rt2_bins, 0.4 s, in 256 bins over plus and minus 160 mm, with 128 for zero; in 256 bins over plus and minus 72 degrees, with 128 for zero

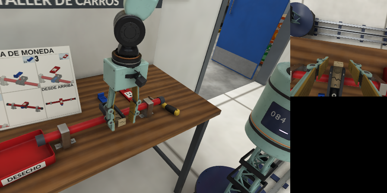R 665 -344 929, 0 0 -100, 100 -1 0, 75. Base. Camera 980 128 1420, -55 -63 -55, -80 59 12

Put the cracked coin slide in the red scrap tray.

0 128 128 128 128 128 128 204 128 128 128
